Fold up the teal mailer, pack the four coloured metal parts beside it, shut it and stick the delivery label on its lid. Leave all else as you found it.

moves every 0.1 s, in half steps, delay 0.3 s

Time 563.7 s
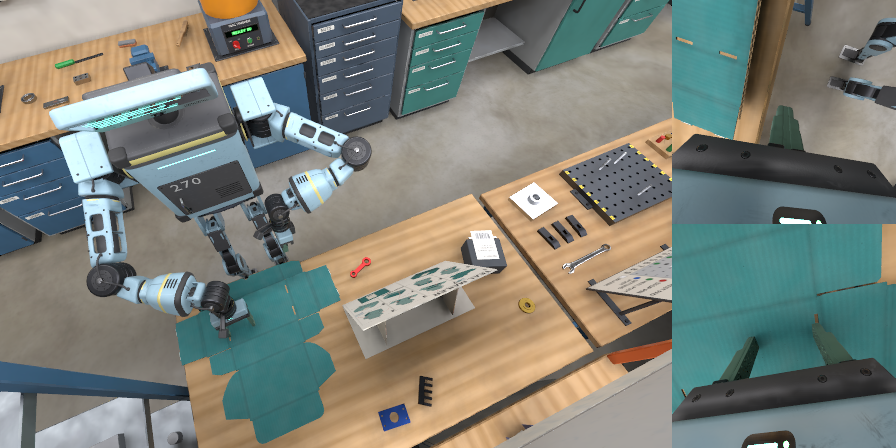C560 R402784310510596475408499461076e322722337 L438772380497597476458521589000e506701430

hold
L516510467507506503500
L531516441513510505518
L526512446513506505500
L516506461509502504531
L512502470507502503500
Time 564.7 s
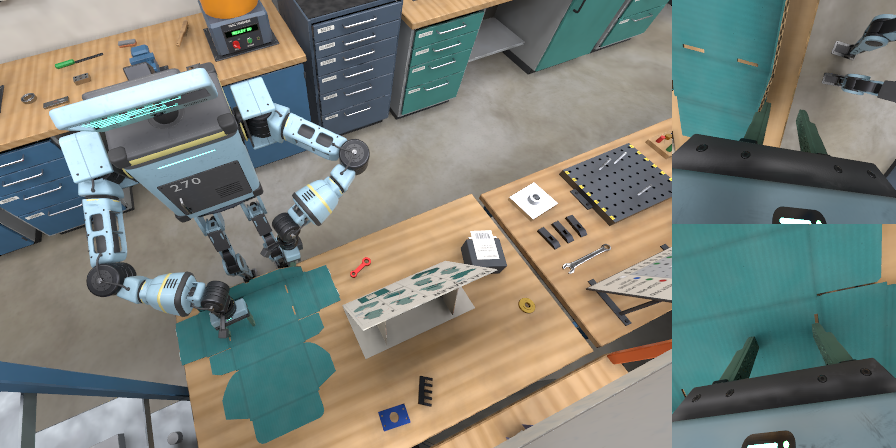C560 R402784310510596475408499461076e322722337 L444775368492599487463509592044e504700426

L509502473507500503510
L487502473506498502500
L468502472504496502500e477500460
L451502471502496501500e471500454
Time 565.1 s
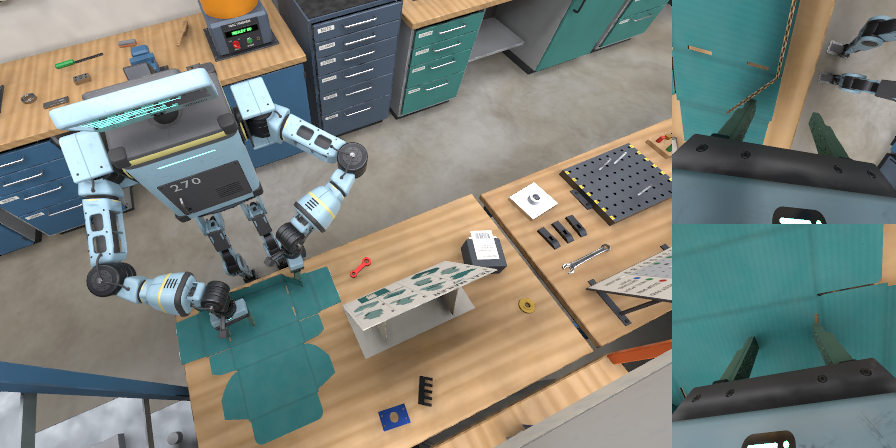C560 R402784310510596475408499461075e322722337 L447775362489599493463502593080e502699422

L442502474500494500500
L439502475500494500500
L443500475500494500500
L468500483
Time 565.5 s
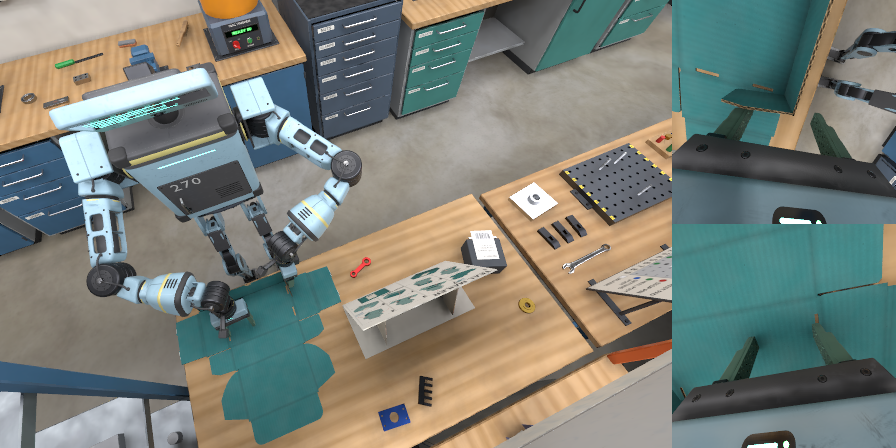C560 R402784310510596475408499461075e322722337 L439775356489599495460500592080e498700414

L490502494
hold
L500502500500500500484
hold
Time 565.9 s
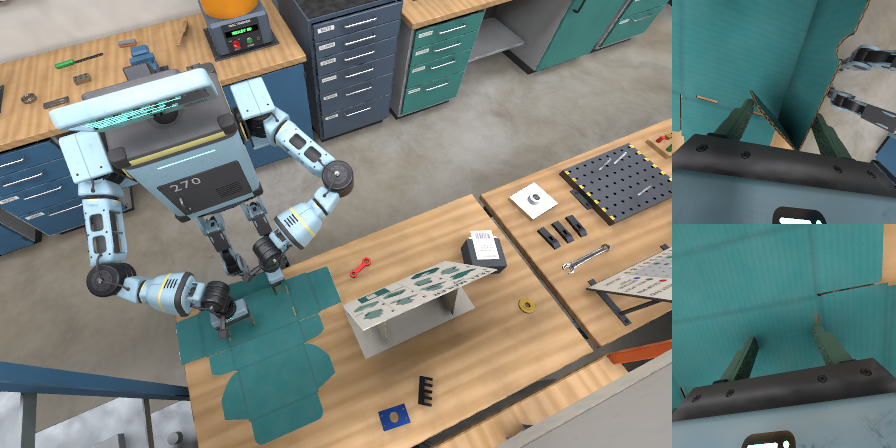C560 R402784310510596475408499461075e322722337 L429775353489599495457500590080e491701406

hold
hold
L503500499500500500490
L501500498500500500490
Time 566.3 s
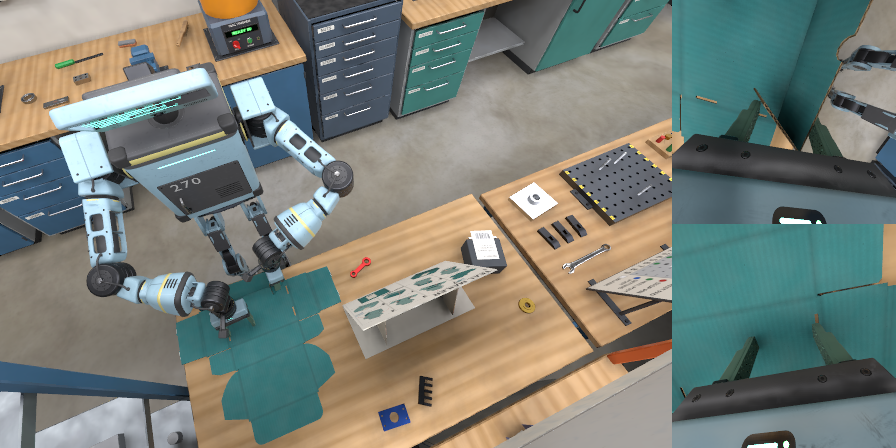C560 R402784310510596475408499461075e322722337 L429775353489599494457500590064e491702406

L502502496500500500494
hold
L501502498
hold
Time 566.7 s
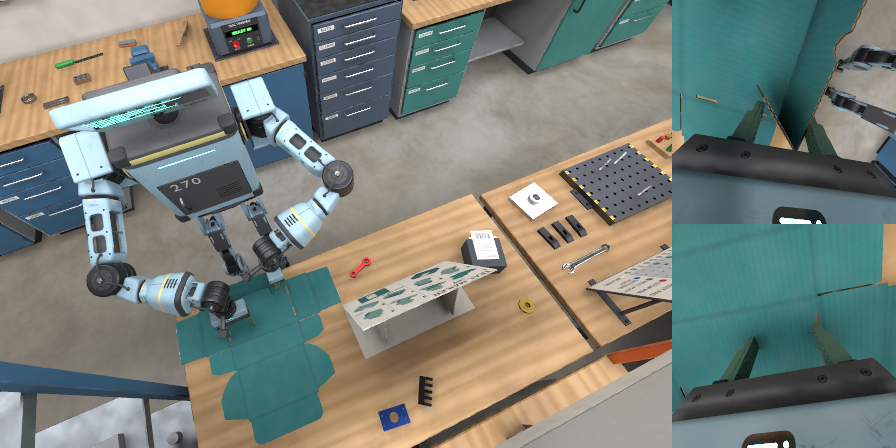C560 R402784310510596475408499461075e322722337 L429775353489599494457500590054e491702406

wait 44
L501502498500500500490
L501502498500500500490
L501502498502500501490
hold
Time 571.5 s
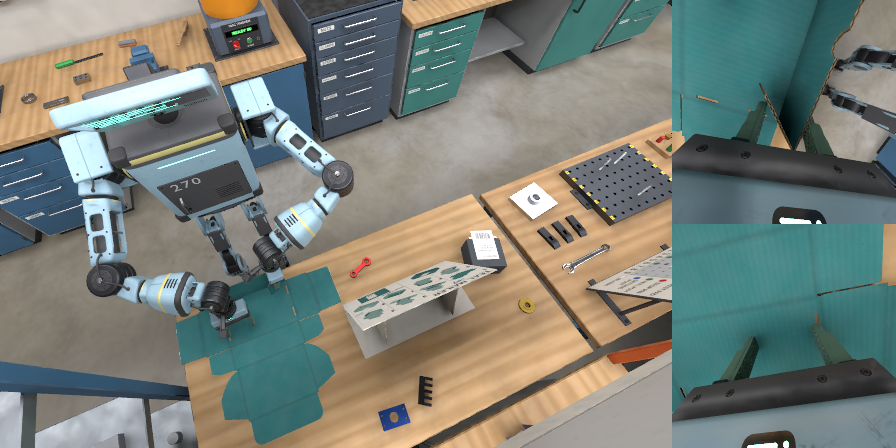C560 R402784310510596475408499461075e322722337 L429775353489599494457501590048e491702406

hold
hold
L501500498500500500490
L501500498500500500490
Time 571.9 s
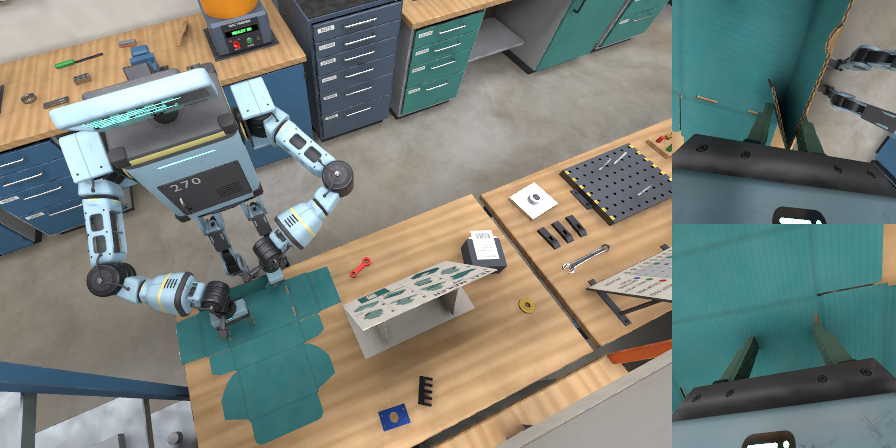C560 R402784310510596475408499461075e322722337 L429775353489599495457500590032e491702406

L501500498500500500494
hold
hold
hold
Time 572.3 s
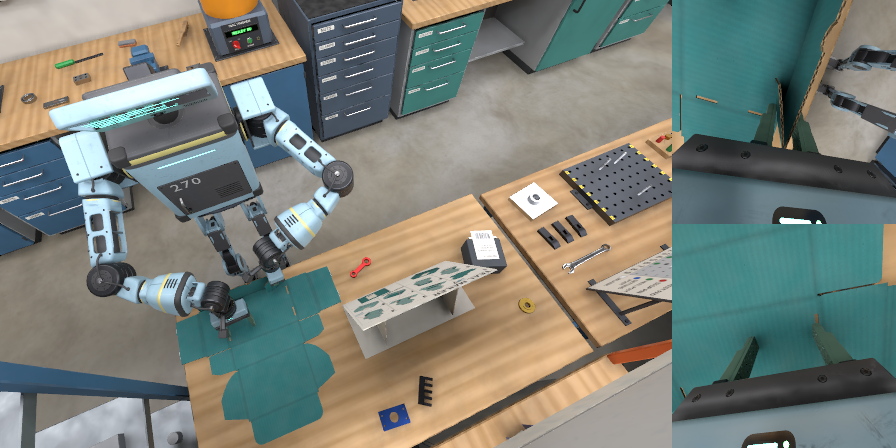C560 R402784310510596475408499461075e322722337 L429775353489599495457500590022e491702406

R497514501503500499484 L501502498500500500492
R497498501e494492498 L501502498500500500492
R497482501
R500478500
